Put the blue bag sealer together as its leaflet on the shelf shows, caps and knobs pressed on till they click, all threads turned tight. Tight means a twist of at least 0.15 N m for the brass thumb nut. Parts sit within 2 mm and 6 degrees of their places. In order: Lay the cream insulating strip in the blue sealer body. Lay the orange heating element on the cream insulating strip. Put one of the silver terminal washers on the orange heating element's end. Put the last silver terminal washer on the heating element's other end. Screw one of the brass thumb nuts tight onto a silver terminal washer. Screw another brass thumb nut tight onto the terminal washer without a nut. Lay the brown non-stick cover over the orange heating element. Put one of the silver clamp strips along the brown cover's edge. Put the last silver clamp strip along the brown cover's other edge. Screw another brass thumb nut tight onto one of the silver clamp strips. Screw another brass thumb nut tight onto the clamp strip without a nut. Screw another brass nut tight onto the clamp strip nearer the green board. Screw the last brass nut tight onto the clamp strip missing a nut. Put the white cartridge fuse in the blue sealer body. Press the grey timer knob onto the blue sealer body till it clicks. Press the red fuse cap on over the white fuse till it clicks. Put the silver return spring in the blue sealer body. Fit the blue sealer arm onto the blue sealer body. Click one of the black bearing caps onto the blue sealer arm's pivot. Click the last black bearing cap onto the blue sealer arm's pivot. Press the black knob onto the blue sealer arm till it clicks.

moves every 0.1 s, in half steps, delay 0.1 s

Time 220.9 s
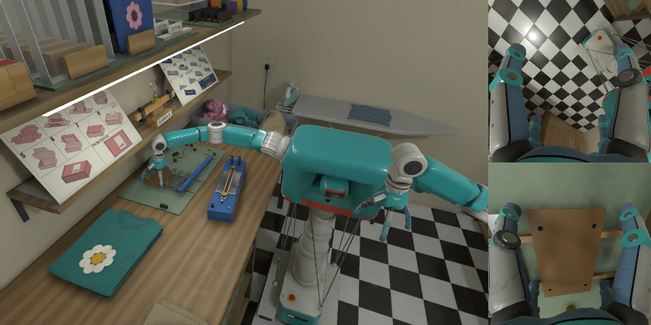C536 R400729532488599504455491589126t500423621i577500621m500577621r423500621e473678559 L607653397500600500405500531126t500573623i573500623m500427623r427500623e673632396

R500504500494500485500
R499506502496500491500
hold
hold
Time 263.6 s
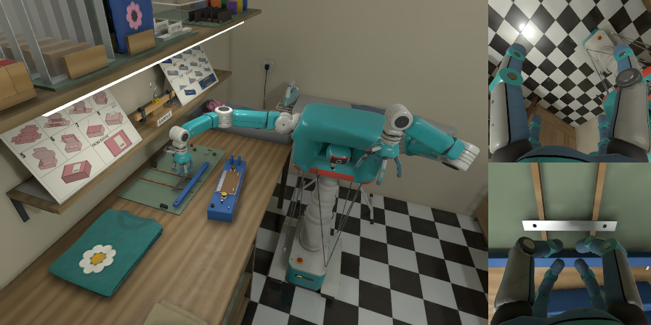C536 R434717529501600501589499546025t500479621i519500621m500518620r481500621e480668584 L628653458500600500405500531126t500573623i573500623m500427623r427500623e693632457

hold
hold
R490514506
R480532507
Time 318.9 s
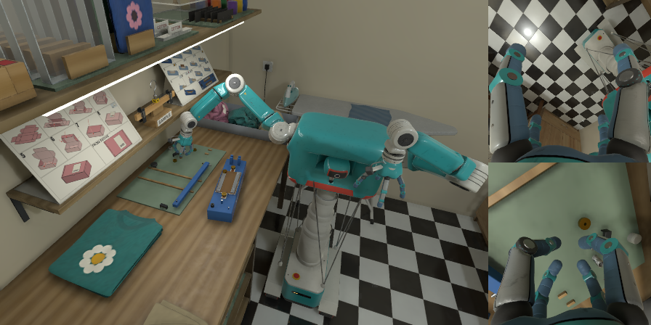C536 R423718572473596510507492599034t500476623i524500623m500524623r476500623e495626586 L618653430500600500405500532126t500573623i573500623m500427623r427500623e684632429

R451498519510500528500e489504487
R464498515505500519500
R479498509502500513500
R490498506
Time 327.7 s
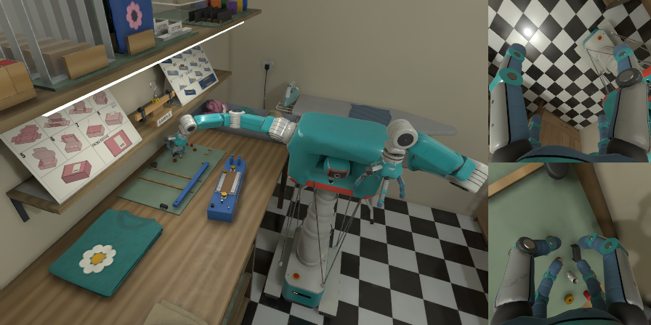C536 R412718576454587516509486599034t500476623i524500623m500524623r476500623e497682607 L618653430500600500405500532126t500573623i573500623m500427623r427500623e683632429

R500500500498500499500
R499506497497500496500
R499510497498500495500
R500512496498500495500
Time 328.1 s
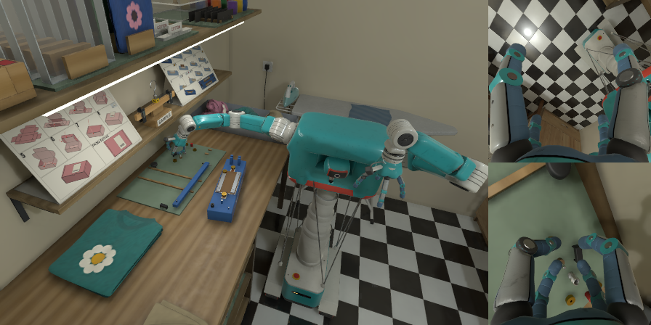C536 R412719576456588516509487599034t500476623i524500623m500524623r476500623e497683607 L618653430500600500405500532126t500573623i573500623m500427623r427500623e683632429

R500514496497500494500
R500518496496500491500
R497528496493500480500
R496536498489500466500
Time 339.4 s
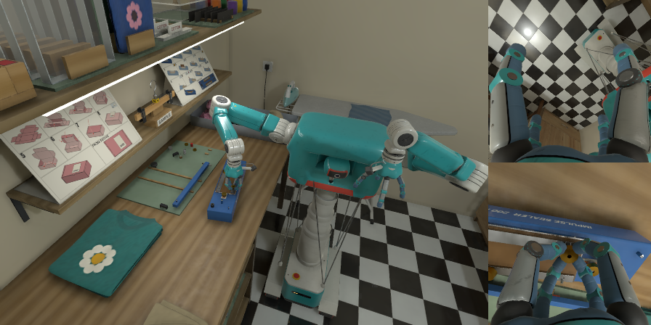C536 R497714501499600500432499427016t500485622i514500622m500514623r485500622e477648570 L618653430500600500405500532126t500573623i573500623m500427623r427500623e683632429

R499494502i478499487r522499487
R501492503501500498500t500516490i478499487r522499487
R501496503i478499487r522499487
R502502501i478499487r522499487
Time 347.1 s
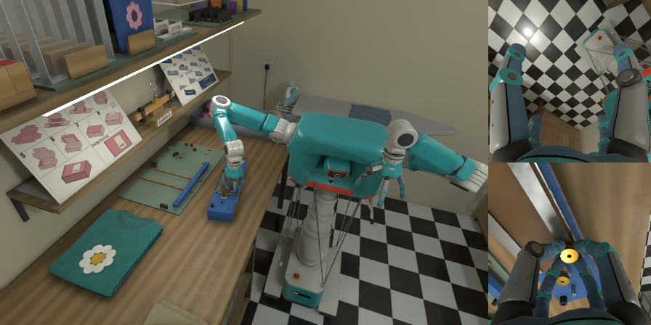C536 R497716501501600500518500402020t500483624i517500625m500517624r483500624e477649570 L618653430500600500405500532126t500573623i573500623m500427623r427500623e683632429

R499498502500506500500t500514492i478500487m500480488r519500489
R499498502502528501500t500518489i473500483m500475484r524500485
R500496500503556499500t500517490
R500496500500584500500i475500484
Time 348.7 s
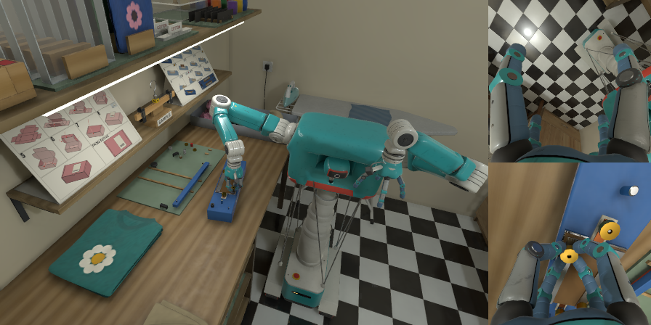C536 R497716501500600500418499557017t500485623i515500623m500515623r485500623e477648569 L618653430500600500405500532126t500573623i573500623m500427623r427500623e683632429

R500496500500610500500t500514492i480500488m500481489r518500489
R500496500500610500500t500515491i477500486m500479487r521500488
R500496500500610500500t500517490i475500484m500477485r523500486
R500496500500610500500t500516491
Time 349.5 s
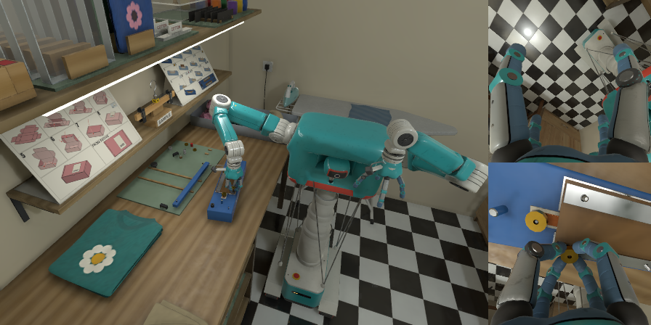C536 R497716501500600502572499569016t500485623i515500623m500515623r485500622e477646568 L618653430500600500405500532126t500573623i573500623m500427623r427500623e683632429

R499496502499610502500
R499496502499610502500
R500496500500610500500
R497496501500610500500
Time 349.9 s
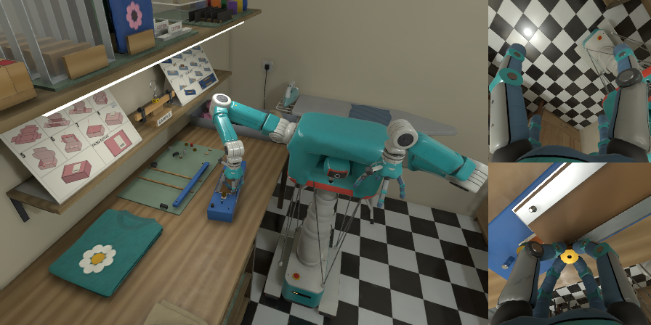C536 R497716501500600502600500493016t500485623i515500623m500515623r485500622e477646568 L618653430500600500405500532126t500573623i573500623m500427623r427500623e683632429

R497496501500606500500t500512494i482500490m500483491r516500491
R499496502500588500500t500503499i494500498m500495498r505500498
R499496502499558502500t500499500i501500500m500501500r499500500
R499496502500506500500t500498500i502500500m500502500r498500500
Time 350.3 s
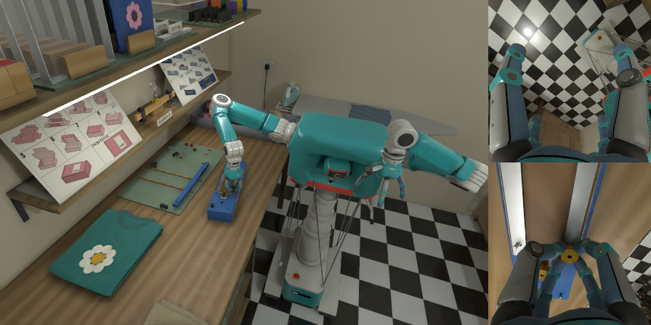C536 R497716501501600502572500431016t500485623i515500623m500515623r485500622e477646568 L618653430500600500405500532126t500573623i573500623m500427623r427500623e683632429

R500498500500456500500t500497499i502500499m500503499r497500499
R500498500500418500500t500496499i504500499m500504499r496500499
R501498503500398500500t500494500i507500499m500506500r494500500
R501498503500392500500r495500501e502494496
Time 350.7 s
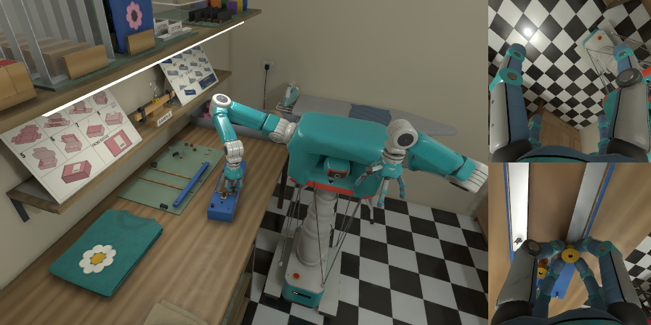C536 R497716501501600502583500444024t500481622i519500623m500519623r482500622e477646568 L618653430500600500405500532126t500573623i573500623m500427623r427500623e683632429

R501498503500390500500i504500500r496500501
R502496501500390500500i501500500
R502496501500390500500
R501498503500390500500
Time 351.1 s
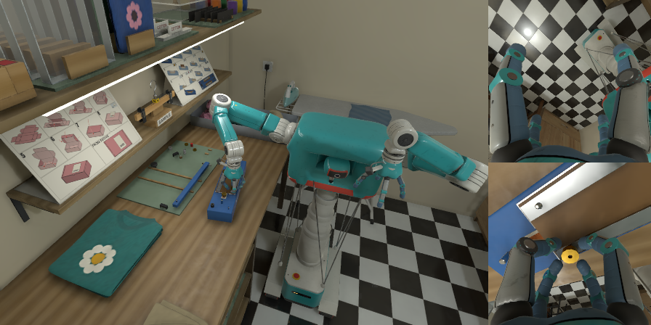C536 R497716501500600502597500523033t500477623i524500623m500523623r477500623e477646568 L618653430500600500405500532126t500573623i573500623m500427623r427500623e683632429

R500498500500390500500
R500498500500390500500
R501498503500392500500
R501498503500392500500e501500503
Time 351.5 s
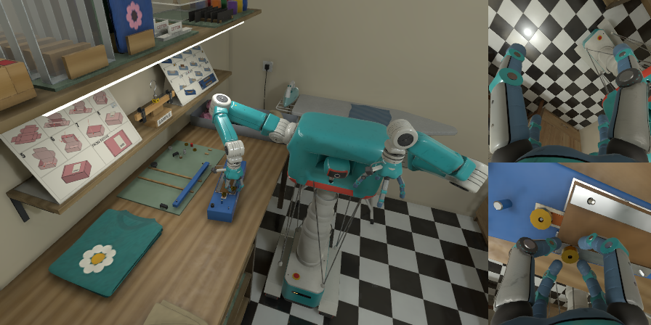C536 R497716501499600502557499582033t500477623i524500623m500523623r477500623e477646568 L618653430500600500405500532126t500573623i573500623m500427623r427500623e683632429

R499498502500390500500
R500498500501390498500
R500496500501390498500
R502496501500390500500
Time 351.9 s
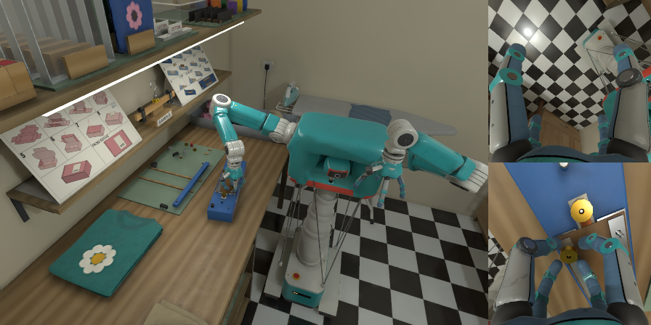C536 R497716501499600501478499597033t500477623i524500623m500523623r477500623e477646568 L618653430500600500405500532126t500573623i573500623m500427623r427500623e683632429

R501498503500390500500
R501498503500390500500
R499498502500390500500e501502503
R500498500498390499500
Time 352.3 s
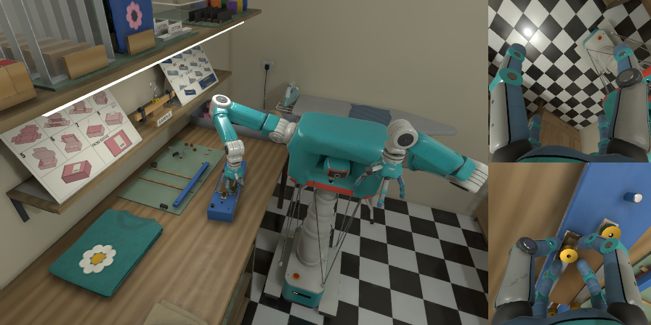C536 R497716501499600501408499540033t500477623i524500623m500523623r477500623e477648569 L618653430500600500405500532126t500573623i573500623m500427623r427500623e683632429

R500498500500392500500
R501496503500390500500
R501496503500390500500
R500498500500390500500e501494498
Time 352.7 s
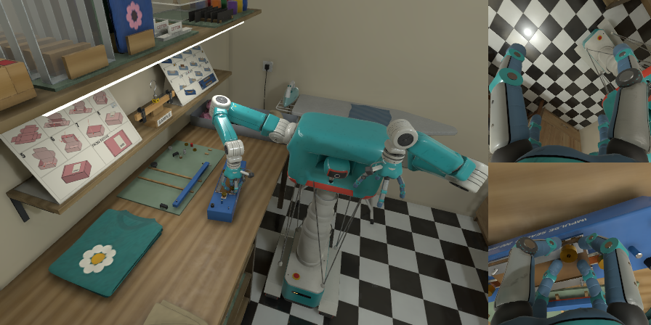C536 R497716501500600500409500459033t500477623i524500623m500523623r477500623e477649570 L618653430500600500405500532126t500573623i573500623m500427623r427500623e683632429

R500498500500390500500
R502498501501390498500
R501498503500396500500t500504500i496500500m500495500r504500500
R499498502500412500500
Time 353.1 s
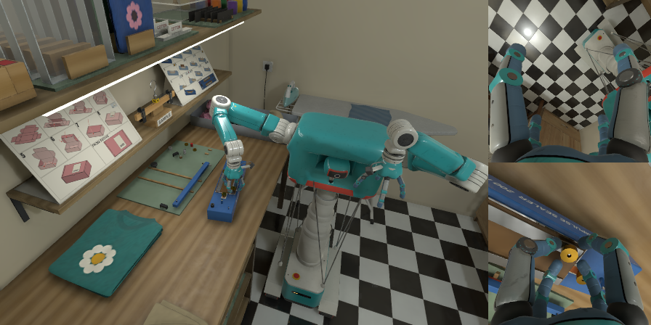C536 R497716501501600500459501409033t500477623i524500623m500523623r477500623e477648569 L618653430500600500405500532126t500573623i573500623m500427623r427500623e683632429

R502498501500436500500t500505500i495500500m500495500r504500500
R502496501500466500500t500505500i495500500m500495500r505500500
Rt500504500i495500500m500495500
Rt500504500i495500500m500495500r505500500
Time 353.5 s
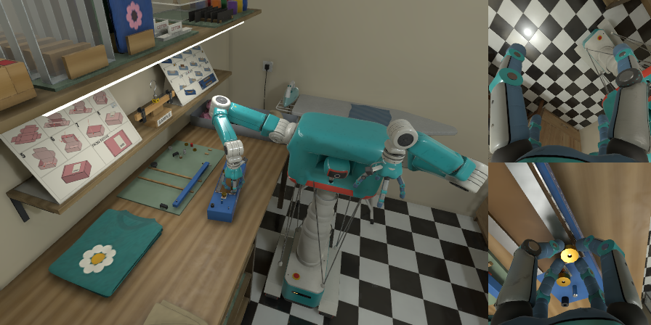C536 R497716501501600501518501402023t500482623i519500623m500518623r481500623e477649569 L618653430500600500405500532126t500573623i573500623m500427623r427500623e683632429

R500498500500500500500i495500500m500494500r505500500
Rt500499500i499500500m500499499r505500500
Rt500505498i494500497m500493496r506500497
R499500502500506500500t500512494i484500491m500484491r514500492
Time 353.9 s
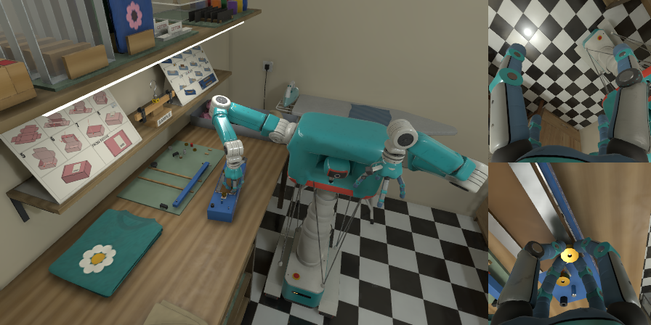C536 R497716501501600501518501402019t500484624i517500624m500516624r484500624e477648569 L618653430500600500405500532126t500573623i573500623m500427623r427500623e683632429

R501500503499530502500t500516491i478500487m500478487r520500487
R502498501499556502500t500512493i482500490m500482490r515500491
R500498500500582500500i483500491e500496500
R500498500500600500500t500511494m500483491
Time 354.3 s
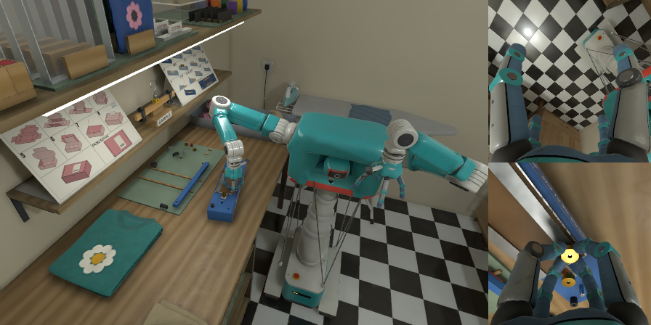C536 R497716501500600501496501400016t500485623i515500623m500515623r486500622e476649569 L618653430500600500405500532126t500573623i573500623m500427623r427500623e683632429

R500496500499608502500
R500496500499610502500e501496503
R500498500500610500500
R500498500500610500500t500513493i481500489m500481489r518500490
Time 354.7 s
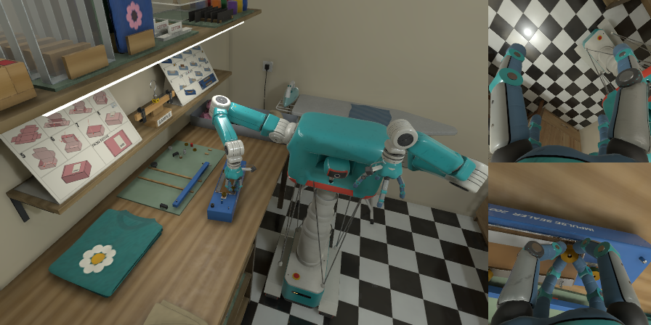C536 R497716501500600501426500432016t500485623i515500623m500514623r486500622e477648569 L618653430500600500405500532126t500573623i573500623m500427623r427500623e683632429

R500498500499610502500t500514492i480500488m500480488r519500489
R500498500499610502500t500515492i479500488m500479488r520500488
R500496500500610500500t500516491i477500486m500477486r522500486
R500496500500610500500
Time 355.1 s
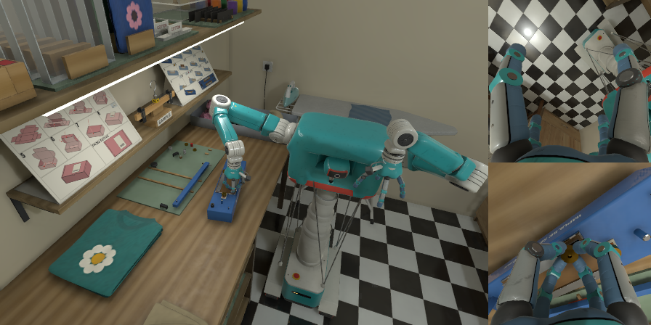C536 R497716501499600501400499509015t500485622i515500622m500514623r486500622e477647569 L618653430500600500405500532126t500573623i573500623m500427623r427500623e683632429

R500498500500610500500e502490496
R500498500499610502500
R500496500499610502500
R500496500500610500500
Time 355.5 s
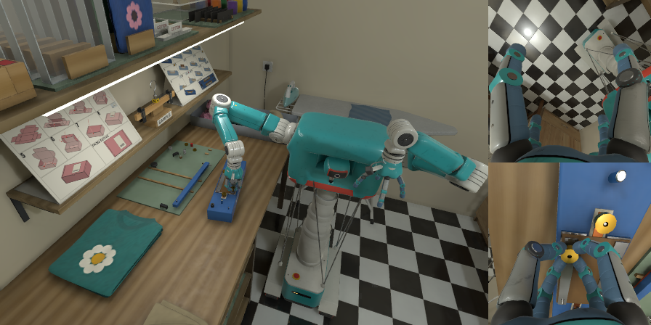C536 R497716501499600502440498580015t500485622i515500622m500514623r486500622e477646568 L618653430500600500405500532126t500573623i573500623m500427623r427500623e683632429

R500498500500610500500
R499498502500610500500
R499496502500610500500
R499496502500610500500
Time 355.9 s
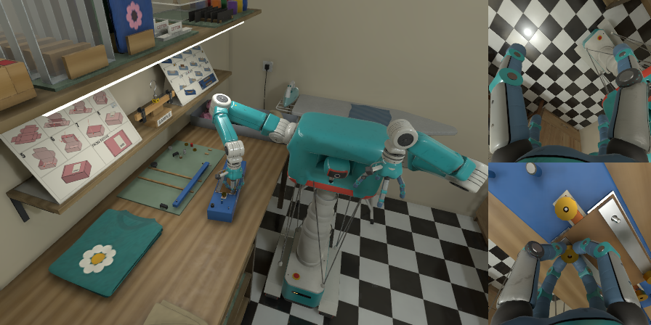C536 R497716501500600502518498598015t500486622i515500622m500514623r486500622e477646568 L618653430500600500405500532126t500573623i573500623m500427623r427500623e683632429

R499498502500610500500
R499498502502610501500
R499496502502610501500e503490495
R499496502499610502500
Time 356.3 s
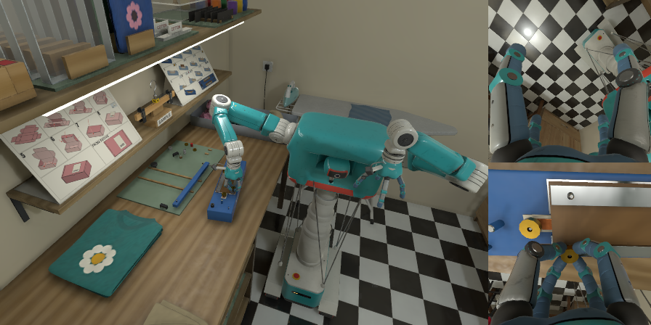C536 R497716501501600502585498553015t500486622i515500622m500514623r486500622e477647568 L618653430500600500405500532126t500573623i573500623m500427623r427500623e683632429

R499498502499610502500
R499496502500610500500
R499496502500610500500
R499498502500604500500t500512494i484499491m500483491r516499491
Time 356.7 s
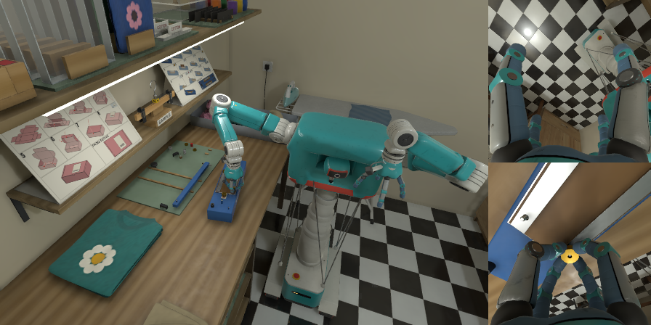C536 R497716501501600501596499472015t500486622i515500622m500514623r486500622e477646569 L618653430500600500405500532126t500573623i573500623m500427623r427500623e683632429

R499496502500588500500t500503499i495500498m500495498r505500498
R499496502500560500500t500499500i501500500m500501500r499500500
R500498500500506500500t500498500i502500500m500502500r498500500
R502498501500454500500t500497500i502500500m500503500r497500500
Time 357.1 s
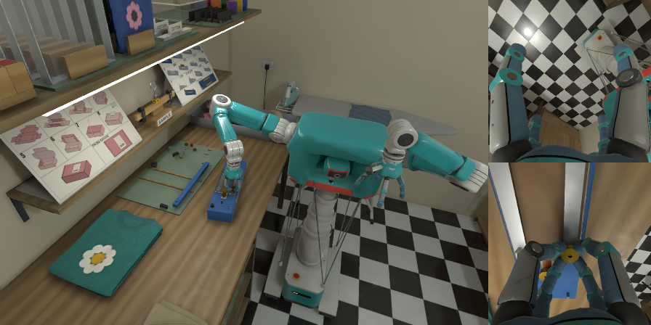C536 R497716501501600501563500423017t500485623i516500623m500515623r485500623e477647569 L618653430500600500405500532126t500573623i573500623m500427623r427500623e683632429

R501498503500418500500t500496500i503500500m500505500r495500500
R501498503500398500500t500493500i506500500m500506500r493500500
R500498500500392500500t500495500m500505500e503488495
R502498501500392500500
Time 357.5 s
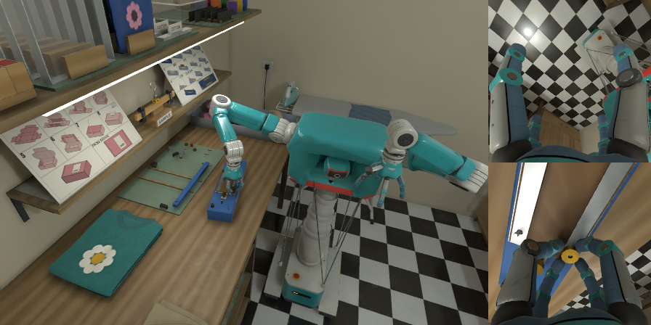C536 R497716501501600501593499462027t500480623i520500623m500520623r480500623e477647569 L618653430500600500405500532126t500573623i573500623m500427623r427500623e683632429

R502498501500390500500
R499496502500390500500
R499496502500390500500
R502498501500390500500
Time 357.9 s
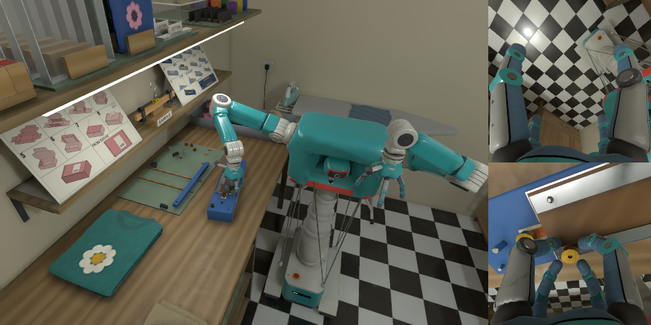C536 R497716501501600502590499543033t500477623i524500623m500523623r477500623e477646568 L618653430500600500405500532126t500573623i573500623m500427623r427500623e683632429

R502498501500390500500
R500498500500390500500
R499498502500390500500
R501498503500390500500
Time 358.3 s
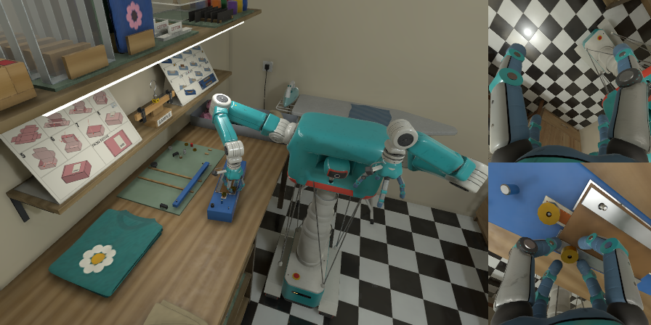C536 R497716501500600502529498596033t500477623i524500623m500523623r477500623e477646568 L618653430500600500405500532126t500573623i573500623m500427623r427500623e683632429

R502498501500390500500
R502496501500390500500e501498498
R502496501500390500500
R499498502501392498500
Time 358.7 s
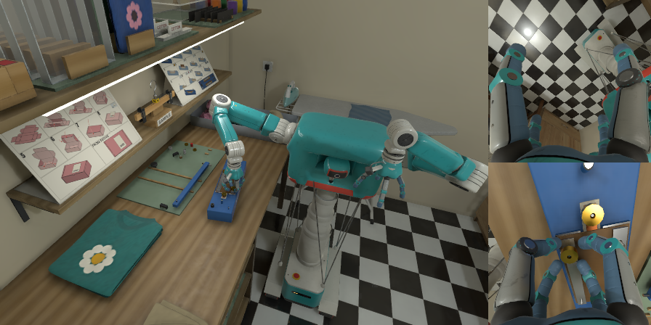C536 R497716501499600502449498586033t500477623i524500623m500523623r477500623e477646568 L618653430500600500405500532126t500573623i573500623m500427623r427500623e683632429

R499498502501392498500
R500498500498390499500
R502498501498390499500e501504503
R501498503500390500500
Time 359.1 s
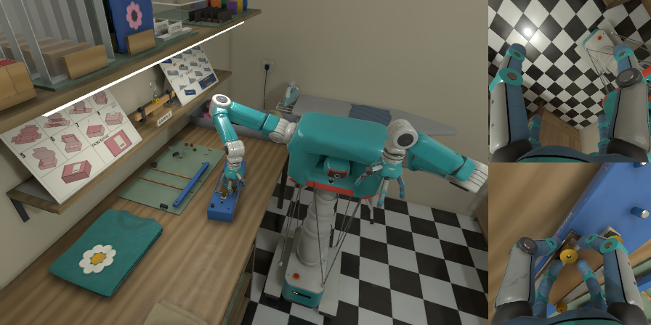C536 R497716501499600501402499520033t500477623i524500623m500523623r477500623e477647569 L618653430500600500405500532126t500573623i573500623m500427623r427500623e683632429

R499498502500390500500
R499496502500390500500
R499496502500390500500
R502498501500390500500
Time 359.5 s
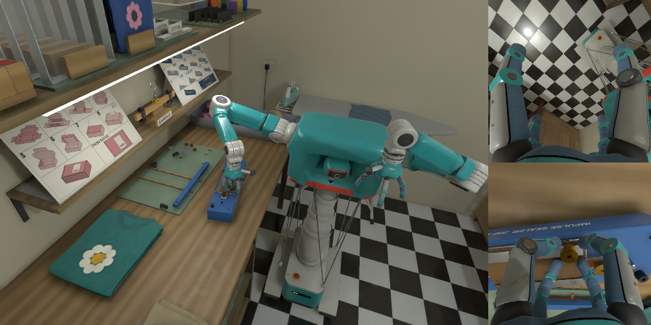C536 R497716501500600500419500441033t500477623i524500623m500523623r477500623e477648569 L618653430500600500405500532126t500573623i573500623m500427623r427500623e683632429

R502498501500390500500e501494498
R500498500500394500500t500505500i495500500m500495500r504500501
R499498502500412500500
R501498503500436500500t500505500i495500500m500494500r504500500
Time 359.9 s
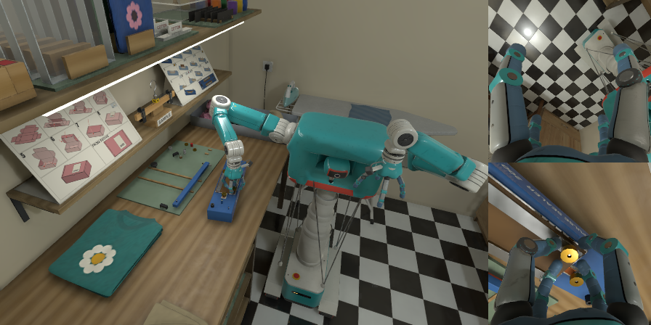C536 R497716501500600500488500401032t500478623i523500623m500523623r477500623e477648569 L618653430500600500405500532126t500573623i573500623m500427623r427500623e683632429

R501498503500466500500t500505500i495500500m500494500r506500500
Rt500505500i495500500m500494500r506500500
R500496500500498500500t500505500i495500500m500496500
Rt500499500i499500500m500499499r504500500
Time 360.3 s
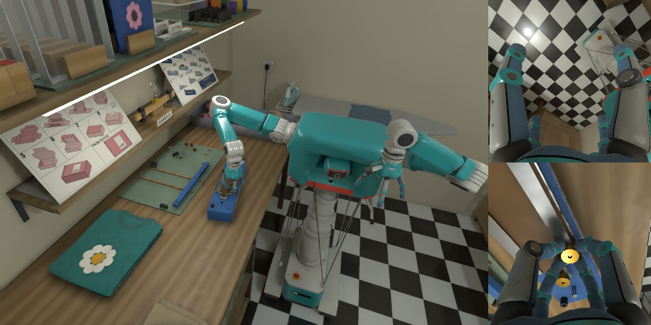C536 R497716501501600500518500402020t500483623i518500624m500517624r483500624e476649570 L618653430500600500405500532126t500573623i573500623m500427623r427500623e683632429

Rt500507496i489500495m500488494r510500495
R500498500500506500500t500514492i480500489m500479488r519500489
R502498501500530500500t500519489i475500484m500474484r524500484
R502496501500556500500m500476485
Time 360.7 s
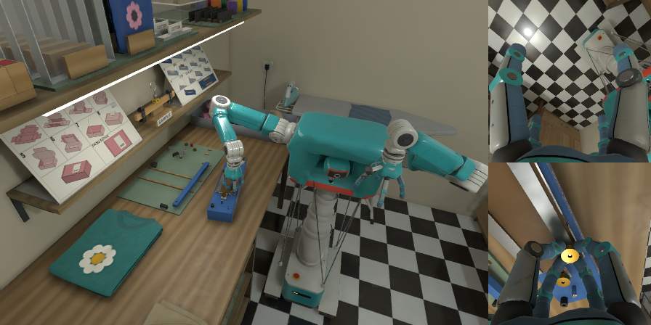C536 R497716501501600501517500401018t500484623i516500623m500515623r485500623e477648569 L618653430500600500405500532126t500573623i573500623m500427623r427500623e683632429

R502496501500582500500t500517491i477500486r522500486
R502496501500602500500
R502496501500608500500
R500496500500610500500
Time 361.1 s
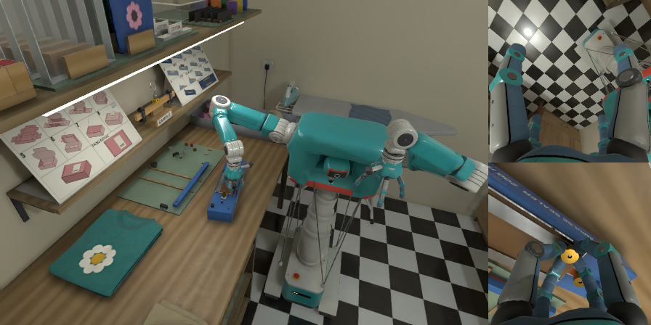C536 R497717501501600501459501409016t500485623i515500623m500515623r486500623e477648569 L618653430500600500405500532126t500573623i573500623m500427623r427500623e683632429

R500496500500610500500e503490499
R500496500499610502500
R501496498499610502500
R500496500500610500500
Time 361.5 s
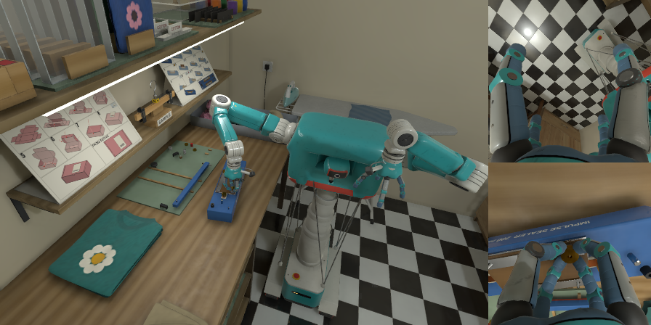C536 R497717501500600501405500468016t500485623i515500623m500515623r486500623e477647569 L618653430500600500405500532126t500573623i573500623m500427623r427500623e683632429

R500496500500610500500
R500496500500610500500
R500496500499610502500
R500496500499610502500
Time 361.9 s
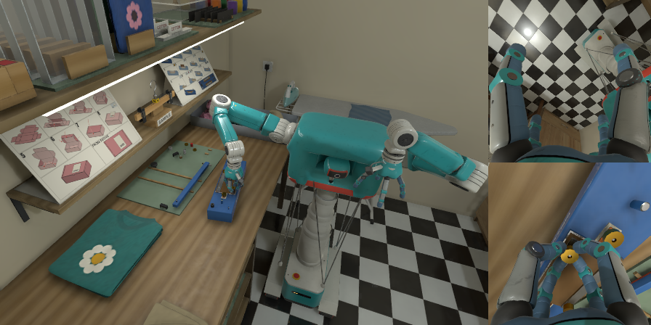C536 R497717501500600501413499549016t500485623i515500623m500515623r486500623e477647569 L618653430500600500405500532126t500573623i573500623m500427623r427500623e683632429

R500496500500610500500
R500496500500610500500
R500496500500610500500
R500496500500610500500
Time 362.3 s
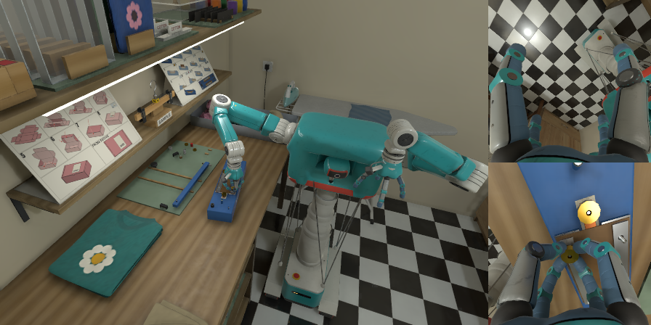C536 R497717501500600502477498597016t500485623i515500623m500515623r486500623e477646568 L618653430500600500405500532126t500573623i573500623m500427623r427500623e683632429

R500496500500610500500
R500496500499610502500
R500496500499610502500e503492499
R499496502500610500500
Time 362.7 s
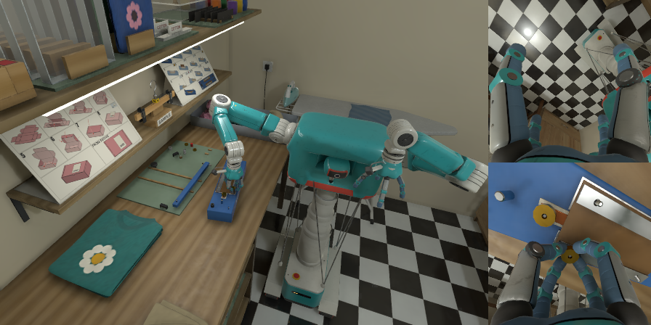C536 R497717501500600502557499582016t500486623i515500623m500515623r486500623e477646568 L618653430500600500405500532126t500573623i573500623m500427623r427500623e683632429

R499496502501610498500
R500496500500610500500
R502496501502610501500
R501496503502604501500
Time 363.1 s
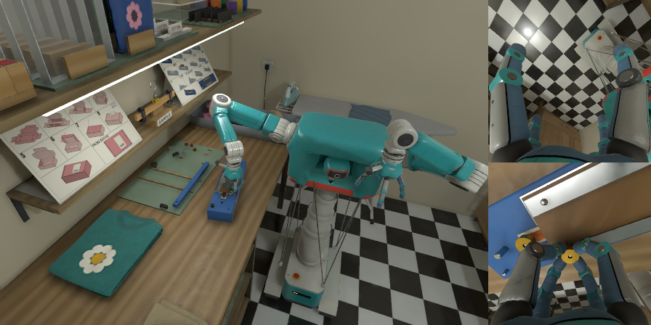C536 R497717501501600501597499524015t500486623i515500623m500515623r486500622e477646568 L618653430500600500405500532126t500573623i573500623m500427623r427500623e683632429

R501496503500578500500
R502496501500552500500
R502498501500480500500
hold
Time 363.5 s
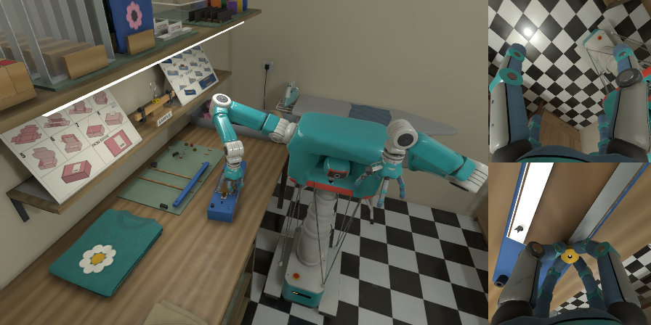C536 R497717501501600502590500456015t500486623i515500623m500515623r486500622e477646568 L618653430500600500405500532126t500573623i573500623m500427623r427500623e683632429

hold
hold
hold
R501496503500510500500
R501496503500520500500
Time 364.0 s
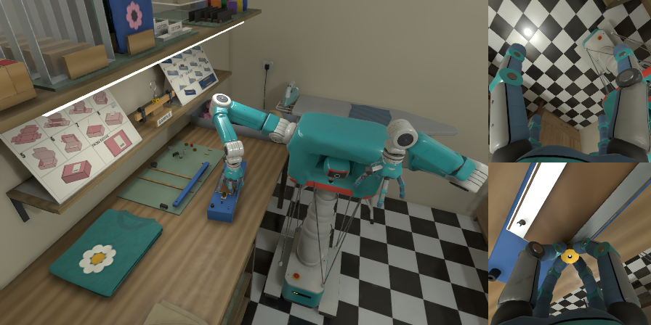C536 R497717501501600502596500472015t500486623i515500623m500514623r486500622e477646568 L618653430500600500405500532126t500573623i573500623m500427623r427500623e683632429

R501498503500518500500
R501498503500512500500
R501496503500508500500t500516490i478499486m501477486r522499487
hold
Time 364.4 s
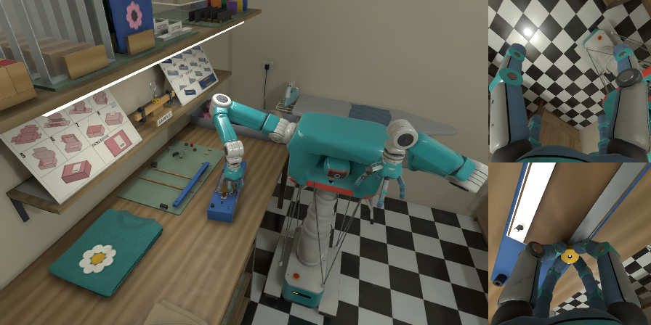C536 R497717501501600502592500461015t500486623i515500623m500515623r486500622e477646568 L618653430500600500405500532126t500573623i573500623m500427623r427500623e683632429

hold
Rt500513493i483499490m501482490r517499490
Rt500504498i494500497m500494497r506500497
Rt500499500i501500500m500501500r499500500
Rt500498500i502500500m500502500r498500500
R500498500t500497500i503500500m500503500r497500500
R500498500t500496500i504500500m500504500r497500500
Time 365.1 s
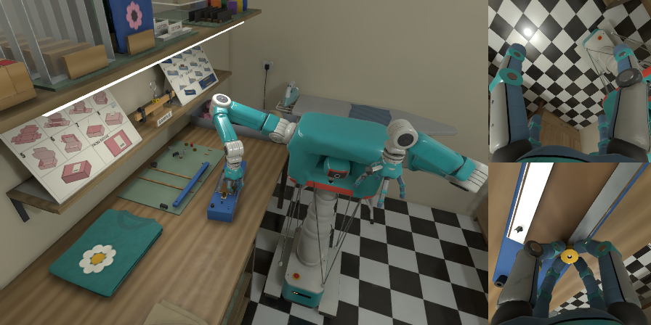C536 R497717501501600502592500460020t500483623i517500623m500517623r483500623e477646568 L618653430500600500405500532126t500573623i573500623m500427623r427500623e683632429

Rt500495500i505500500m500505500r495500500
Rt500496500
Rm500503500
Rr498500500
